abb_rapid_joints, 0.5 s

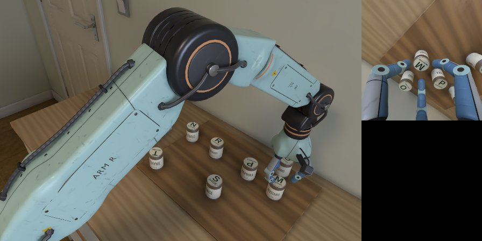R joints 22 41 79 2 55 -123, 550 -224 107, 0 0 -100, -17 98 0, 51, tips 0 -33 146, 29 17 146, -29 16 146. Torso joints 317. Base. Camera -14 -304 678, 63 47 -62, 61 -79 1
MoveAbsJ [22.1,41.4,78.9,1.9,55.4,-123.2], vmax, fine, tool0;
g_MoveTo 50.9;
Set_thumb [0.0,-33.2,146.3];
Set_index [29.1,16.9,146.2];
Set_middle [-29.2,16.5,146.2];
Set_torso [317.5];
Set_base [0.0,0.0,0.0];

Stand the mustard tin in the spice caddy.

MoveAbsJ [21.9,44.0,79.6,2.0,52.1,-123.1], vmax, fine, tool0;
g_MoveTo 51.1;
Set_thumb [0.0,-33.3,146.3];
Set_index [29.1,17.0,146.1];
Set_middle [-29.4,16.5,146.1];
Set_base [0.1,0.2,0.0];
